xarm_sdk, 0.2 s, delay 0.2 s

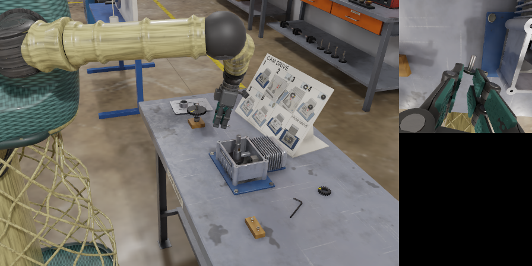R 696 -5 983, -19 5 -98, -20 -98 -1, 18. Base. Camera 260 -1306 1757, 22 83 -52, 97 -25 3
arm.set_servo_cartesian([696.3, -5.3, 982.8, -179.6, 11.0, -11.7])
arm.set_gripper_position(139)
base.move(0.0, 0.0, 0.0)

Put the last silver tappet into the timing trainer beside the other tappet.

arm.set_servo_cartesian([704.6, -104.8, 1028.3, -179.8, 5.3, -3.2])
arm.set_gripper_position(3)
base.move(0.2, 0.0, 0.0)
